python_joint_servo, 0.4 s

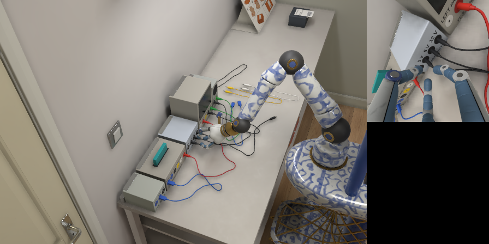R joints 21 40 46 122 52 -40 124, 613 115 910, 74 1 -67, -67 -1 -74, 25, tips 0 -20 147, 18 10 147, -18 10 147. Torso joints 512. Base. Camera 68 1230 2287, 35 -61 -71, -90 -43 -8
arm.servo_j([0.371, 0.691, 0.809, 2.132, 0.906, -0.692, 2.166])
arm.gripper.move(0.025)
arm.move_thumb(0.000, -0.020, 0.147)
arm.move_index(0.018, 0.010, 0.147)
arm.move_middle(-0.018, 0.010, 0.147)
torso.move(0.512)
base.move(0.000, 0.000, 0.000)

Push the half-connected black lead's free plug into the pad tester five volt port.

arm.servo_j([0.377, 0.662, 0.811, 2.139, 0.954, -0.667, 2.147])
arm.move_index(0.017, 0.010, 0.147)
